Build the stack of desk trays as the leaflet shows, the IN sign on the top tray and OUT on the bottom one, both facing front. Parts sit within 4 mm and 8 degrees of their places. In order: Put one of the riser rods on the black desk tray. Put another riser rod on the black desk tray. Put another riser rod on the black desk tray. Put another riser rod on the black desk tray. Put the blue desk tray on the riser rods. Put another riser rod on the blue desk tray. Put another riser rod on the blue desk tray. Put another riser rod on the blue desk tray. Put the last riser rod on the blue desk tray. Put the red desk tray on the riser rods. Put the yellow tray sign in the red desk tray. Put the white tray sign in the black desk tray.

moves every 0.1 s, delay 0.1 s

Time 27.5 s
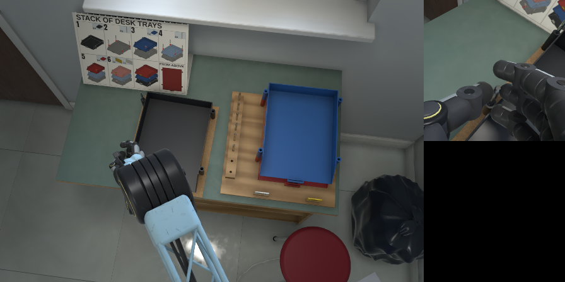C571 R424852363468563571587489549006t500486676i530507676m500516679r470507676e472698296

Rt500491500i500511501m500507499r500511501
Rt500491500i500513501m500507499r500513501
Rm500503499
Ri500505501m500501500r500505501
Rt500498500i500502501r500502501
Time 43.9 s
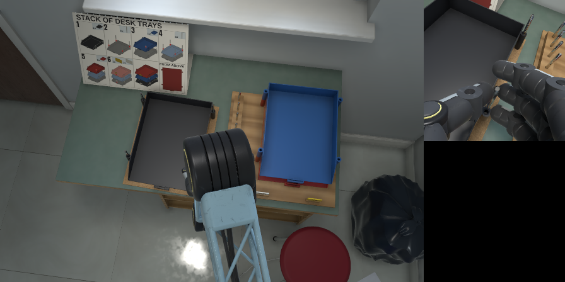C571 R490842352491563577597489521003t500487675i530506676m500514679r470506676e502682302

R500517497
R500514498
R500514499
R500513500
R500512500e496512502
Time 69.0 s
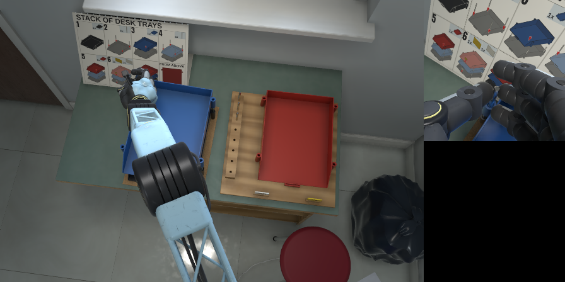C571 R434826420478562575593489536003t500487675i530507676m500513678r470507677e479695299

Rt500499500m500501500
Ri500501500r500501500
Rt500499500i500502500r500502500
R500500500t500499500m500501500
Rt500497499i500504500m500503499r500504500
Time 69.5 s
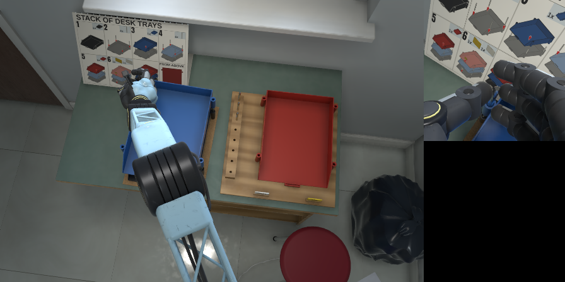C571 R434826419478562575593489536006t500485676i530508676m500515679r470508676e479695299

Rt500493500i500509501m500506500r500509501
Rt500491500i500512501m500508500r500512501
Ri500510501m500505500r500510501
Rr500507501
Ri500503500
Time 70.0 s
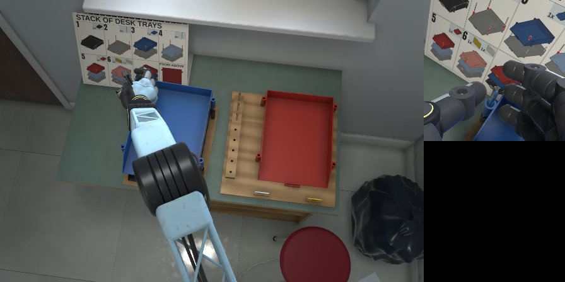C571 R434826420478562575593489536021t500478676i530519677m500522679r470519677e479695299

R500498500i500502500
R500491500t500499500
R501482500
R507470499500501500500
R515464497500502500500
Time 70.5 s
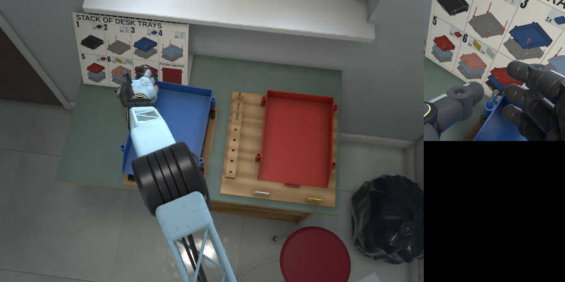C571 R434823420478562575593489536023t500475676i530522678m500523678r470522678e479692298

R531476494500505500500
R546496491500508500500
R554510490499509500500e513490501
R555512490500509500500
R555511489500509499500
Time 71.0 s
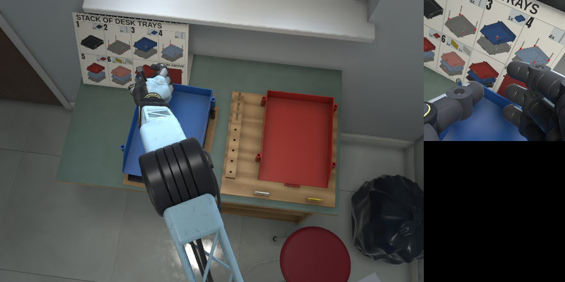C571 R451815416485562577596489527024t500475676i530523678m500523678r470522678e485681297

R554512488500509499500
R554512490500509500500
R554512489500509500500
R555511489500509500500e515500504
R554511489499509500500e514501504
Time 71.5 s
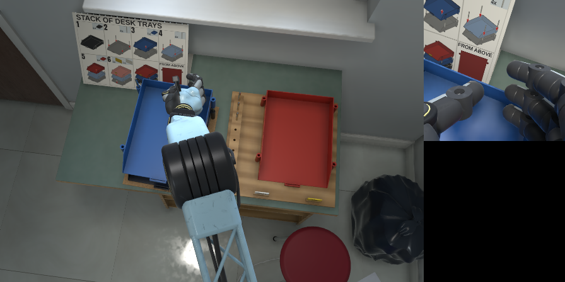C571 R479821411497562578599489512024t500475676i530523678m500523678r470522678e495679299

R554513490499509500500
R555514490500509499500
R554517489500509499500
R550520490500509500500
R544529491500508500500
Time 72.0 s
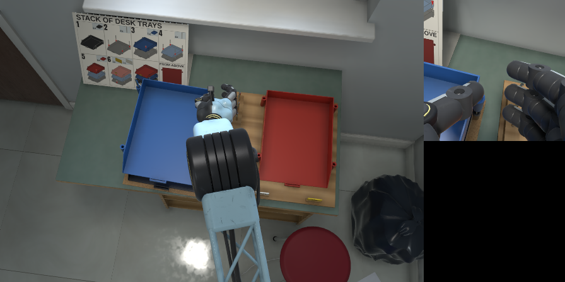C571 R507828405510563577599489497024t500475676i530523678m500523678r470522678e505681302

R537537493500506500500e511530512
R522544495500504499500e504537512
R508544498e501540511
R500536499e499534508
R499524500e499521504
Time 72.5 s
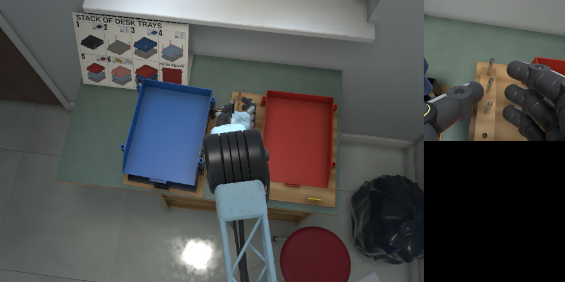C571 R522847402517563576599489487024t500475676i530523678m500523678r470522678e510696308

R499511500e500510502
Re501504501
hold
hold
R500507499t500503500i500498501m500497500r500498500
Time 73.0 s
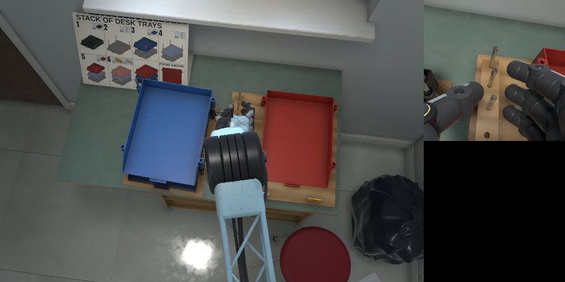C571 R522853402517562576599488487024t500475676i530523678m500523678r470522678e510702309

R500515499500499501500t500502499i500499500m500498499
R500519500t500501500m500498500r500499500e500518503
R500515501i500499500e498515502
R499509500t500503500i500498500m500498500r500499500e499509501
Rt500501500i500499500m500499500
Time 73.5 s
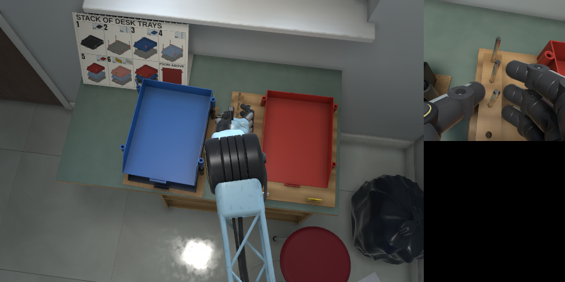C571 R522860402516563576599489488020t500477675i530521678m500521678r470521678e510708310

R501500500t500501500m500499500
Rt500501500i500499500m500498500r500499500
Rt500504500i500495500m500495500r500495500
Rm500495500
Rt500504500i500495500m500495500r500495500
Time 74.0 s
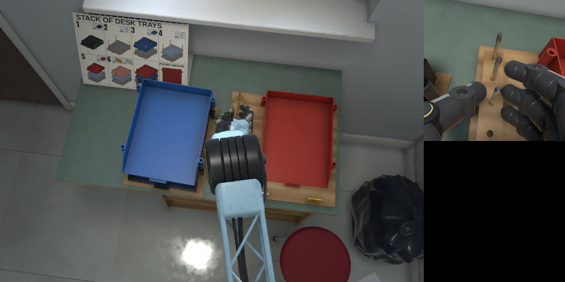C571 R522861402516563576599489488015t500479675i530519678m500518678r470519678e511709310

Rt500504500i500495500m500495500r500495500
Rt500504500i500495500m500495500r500495500
Rt500504500i500495500m500495500r500495500
Rt500499500i500495500m500500499r500495500
Ri500495500m500500499r500495500
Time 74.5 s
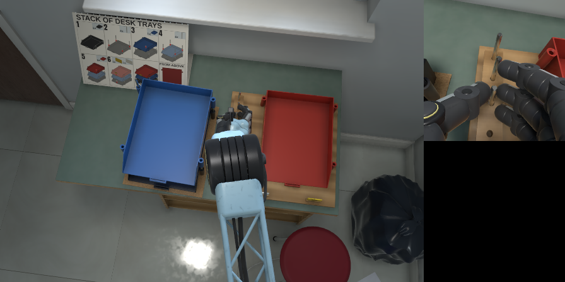C571 R522861402516563576599489488005t500484676i530511678m500512679r470511678e511709310

Rt500503499i500500499m500496499r500500499
Rt500506498i500500499m500494499r500500499
Rt500509497i500499499m500493498r500499499
hold
hold
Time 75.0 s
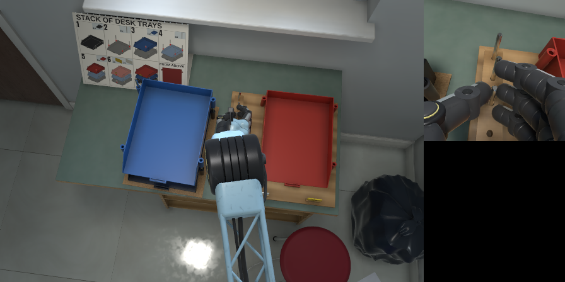C571 R522861402516563576599489488003t500485675i530508677m500512679r470508677e511709310

R500498500m500492497
R500492500t500506498
R500484500
R500475500
R500470500499500500500
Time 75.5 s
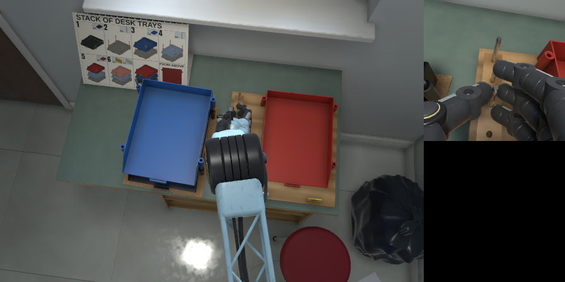C571 R522858402516562576599489488003t500486675i530507677m500513679r470507677e511706310

R500464500
R499460499
R491455497500499500500e494459488
R482451494500497500500e490454484
R472452490500495500500e488455482
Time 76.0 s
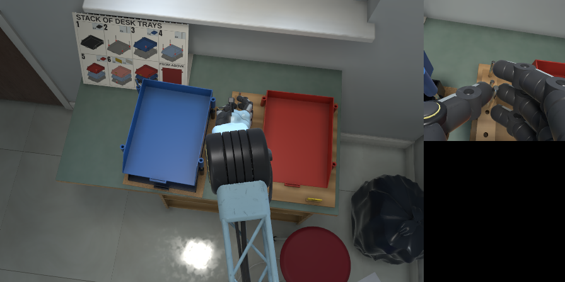C571 R521839402515563576599489489003t500486675i530507677m500513679r470507677e511688306

R467455488500494500500e488458481
R462461486500493500500e487463481
R458467485500492500500e487468482
R454476482500491500500e485475484
R450484481500490500500
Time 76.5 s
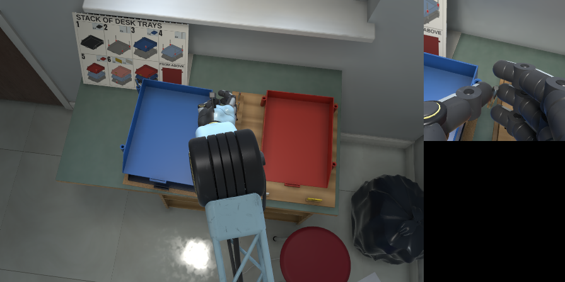C571 R503817395507563577599489500003t500486675i530507677m500513679r470507677e505668296

R448492481500490500500
R447496481500490500500m500491497r500499500
R447498481500490500500
R446498480500489500500
R448498479500490500500e482497492
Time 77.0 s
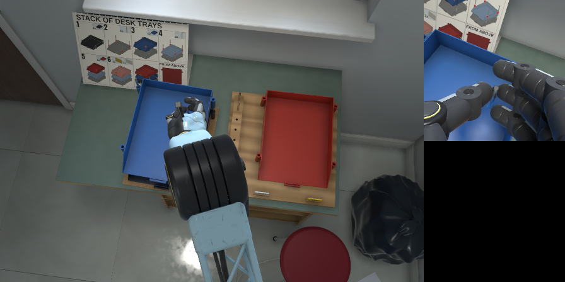C571 R476812385494563578598489517003t500486675i530507677m500513679r470506677e496662291

R447497480499490501500e481497492
R447497480499490501500e482497492
R447497481500489500500e483499493
R448498480500489500500i500499500m500490496e483500492
R448497480500490500500
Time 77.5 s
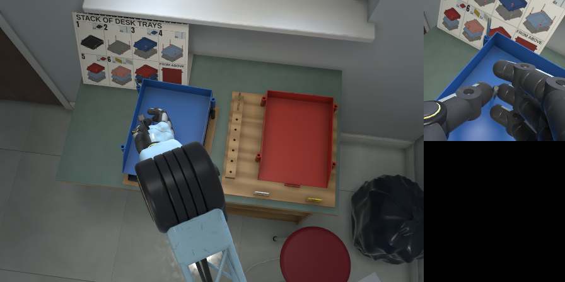C571 R449811375480563575593489534003t500486675i530507677m500513679r470506677e486661287

R451497481500491501500
R457498484500492501500
R470499489500493500500
R480499493500495500500
R491499496
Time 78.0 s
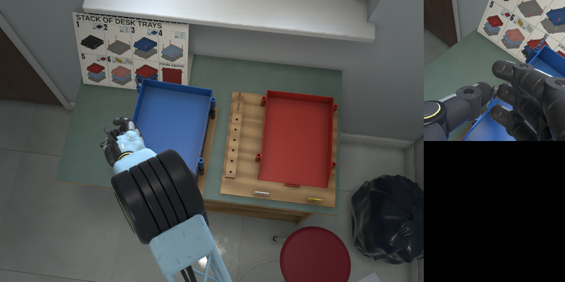C571 R426810367469563571587489548003t500486675i530506677m500512679r470506677e478661283

hold
hold
hold
hold
R500506497
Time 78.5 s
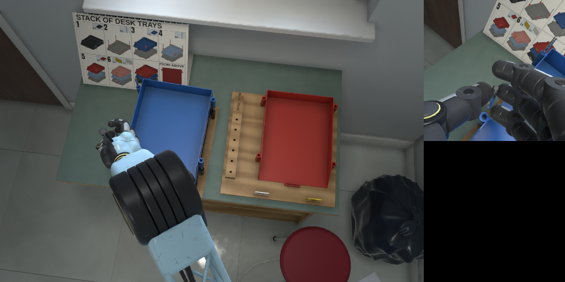C571 R423810366467563570586489550003t500486675i530506677m500512679r470506677e478661283

R501512495
R501518493
R501519494
R501518495
R501516497e494513505
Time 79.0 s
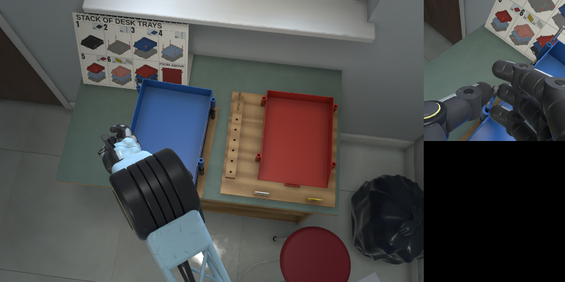C571 R423818363467563570586489550003t500486675i530506677m500512679r470506677e477666286

R500514499
R500514499
R501513500
R501511501
hold
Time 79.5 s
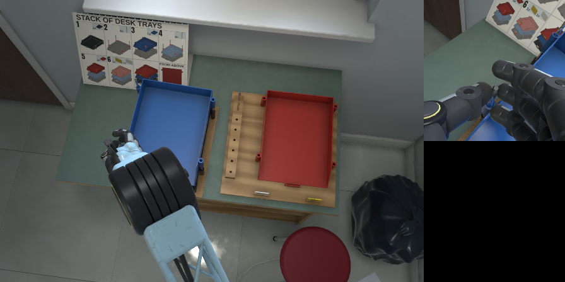C571 R423825363467563570586489550003t500486675i530506677m500512679r470506677e475672288

hold
hold
R501500499t500505499m500489496
hold
R500500500t500504499m500492497
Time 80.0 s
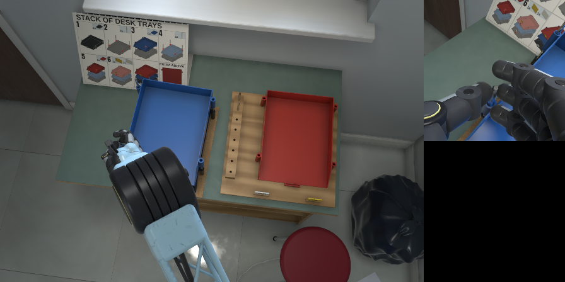C571 R424826363467563570586489550003t500486676i530506677m500512679r470506677e475673289

Rt500502499m500498499
Rt500500499m500501500
Ri500501500m500501500r500501500
Rt500499499i500502500m500501500r500502500
Rm500501500
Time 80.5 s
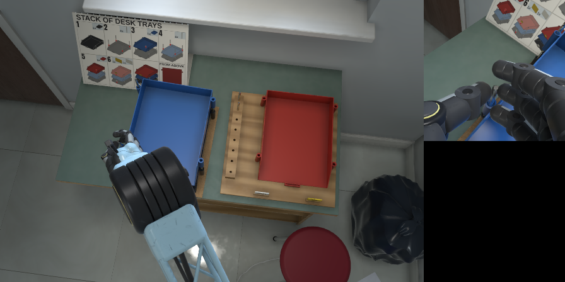C571 R423826363467563570586489550006t500485676i530506677m500514679r470506677e475673289

Rt500497500i500504500m500503500r500504500
Rt500493500i500510500m500507499r500510500
Rt500490500i500513501m500509499r500514501
Rt500493500i500511501m500506499
Ri500507501
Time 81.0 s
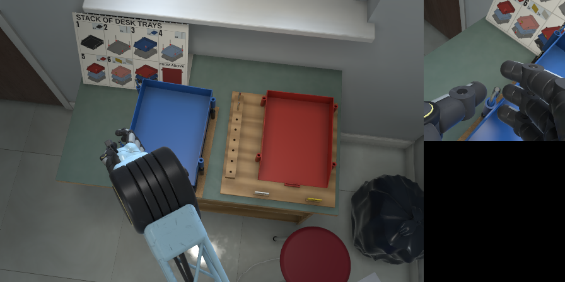C571 R423826363467563570586489550020t500477675i530518677m500521678r470518677e475673289

hold
R500499500
R500492500r500501500
R501483500
R505470502500501500500
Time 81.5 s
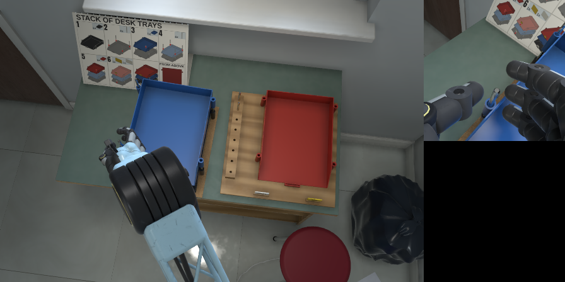C571 R423824363467563570586489550024t500475676i530522678m500523678r470522678e475673289

R512464506500502500500
R527475513500504500500
R541493520500506500500e518493504
R549506525500507500500e519504511
R549509526500507500500
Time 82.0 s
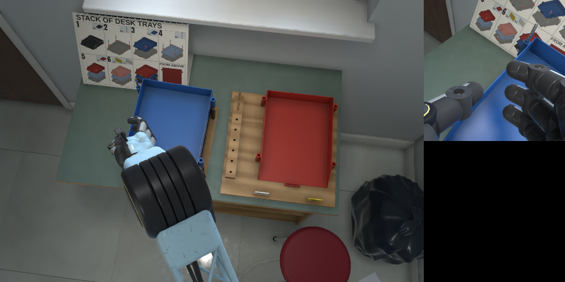C571 R436814369472563572589489544024t500475676i530522678m500523678r470523678e482663286

R549509524500508500500
R550508524500508500500
R549509524500508500500
R550509524500507500500
R550509525500507500500e520510511
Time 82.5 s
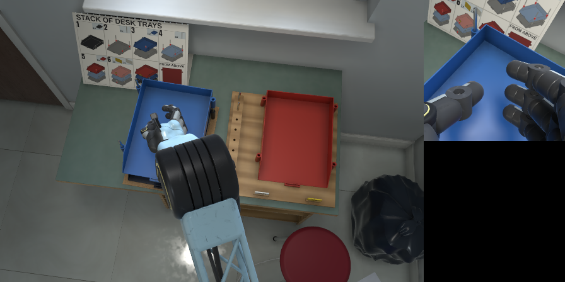C571 R461819382482563575594489532024t500475676i530522678m500523678r470523678e493667293

R550509525500508500500
R548510524500508500500
R549509524501508500500
R549508524501507500500
R549509524500507499500
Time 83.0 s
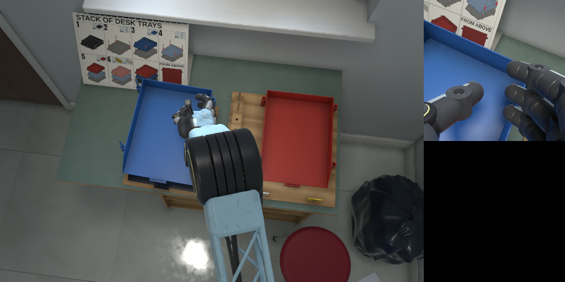C571 R487823394492563577598490519024t500475675i530522678m500523678r470523678e505672299

R549511524500507499500
R548512524500508500500e517517509
R548515524500508500500e516520509
R546517523500507500500e516523510
R540527520500506500500
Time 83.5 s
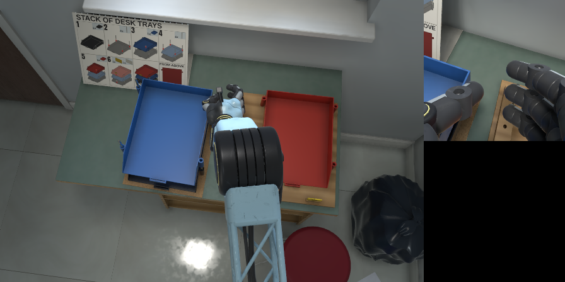C571 R512830407502563578599489506024t500475675i530522678m500523678r470523678e515681303

R534535516501505500500
R520543509
R508543503
R500535499
R498523499
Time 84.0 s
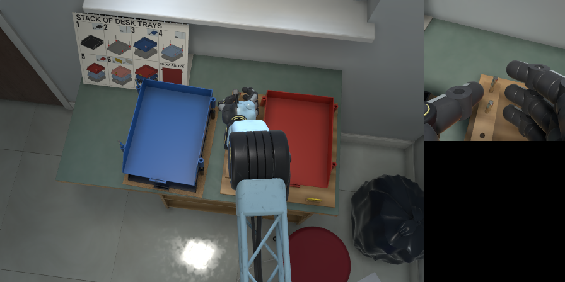C571 R524849413506563578599489501024t500475675i530522678m500523678r470523678e522699309

R499510500500501500500
R499503499
R499500499500500500500
hold
hold
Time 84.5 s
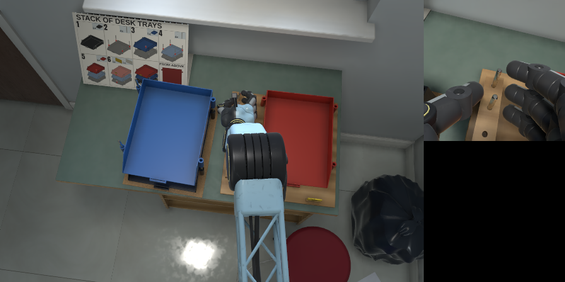C571 R523853413507563578599489500024t500475675i530522678m500523678r470523678e521705310

R500507500t500501500i500499500m500498500r500499500e495507501
R500515500i500499500m500499500e494515502
R500520500t500503499m500498499r500498499e498518502
R502517501t500502500i500498500m500498500r500498500
R501509500t500501500i500499500m500499500r500499500
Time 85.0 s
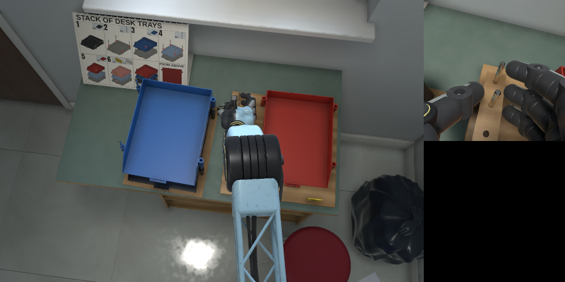C571 R523859413506563578599489500021t500476675i530521678m500521678r470521678e520710311

R500503500t500503499i500498500m500498500r500498500
Rt500499500i500501500m500501500r500501500
Rt500502500i500499500m500499500r500499500
Rt500499501
Rt500503501i500496500m500495500r500496500
Ri500496500
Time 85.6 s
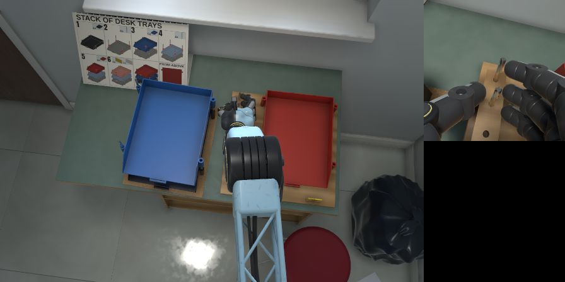C571 R524861413506563578599489500018t500478675i530520678m500519678r470520678e521712311

Rt500504500i500496500m500495500r500496500
Rt500505500i500496500m500495500r500496500
Rt500505500i500496500m500495500r500496500
Rt500505500i500496500m500495500r500496500
Rt500505500i500495500m500498500r500496500
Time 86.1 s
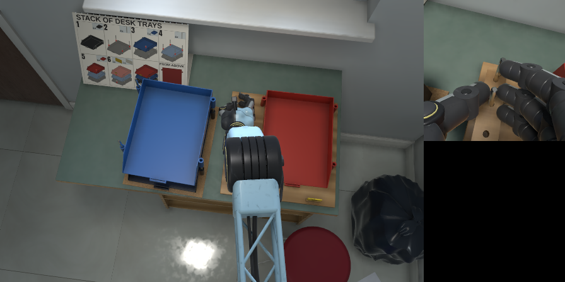C571 R524860413506563578599489500005t500483676i530513678m500513678r470514678e521712311

Rt500499500m500500499r500496500
Ri500495500m500500499r500496500
Rr500496500
Rt500505499i500500499m500498500r500501500
Rt500508498i500500499m500496499r500500499
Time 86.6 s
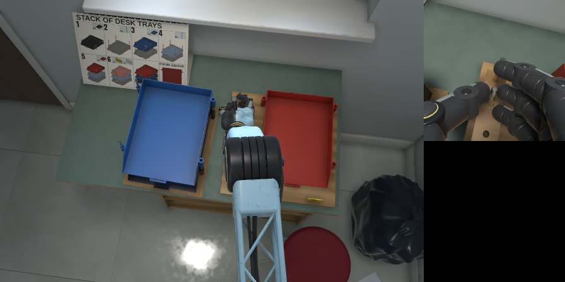C571 R524860413506563578599489500006t500483676i530507678m500513678r470508678e521712311

Rt500510497i500499499m500495499r500499499
Rm500494498
R500498500m500492497
R500491500i500499500m500491497r500499500
R500483500i500499500
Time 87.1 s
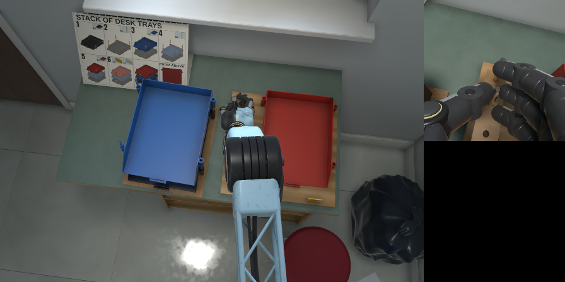C571 R523860413506563578599489500003t500488675i530507677m500514679r470508677e521712311

R501475500
R500470499
R499462500
R497457500
R489452499500498499500e490457489
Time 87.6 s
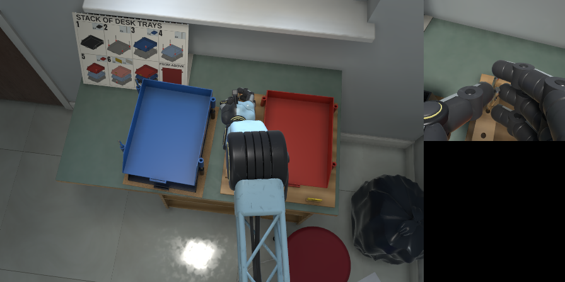C571 R523845413506562578599489500003t500488675i530506677m500514679r470507677e521700309

R478450498499497500500e485455486
R470449497499496500500
R468450497500496500500
R467456496500496500500
R467463496500496500500
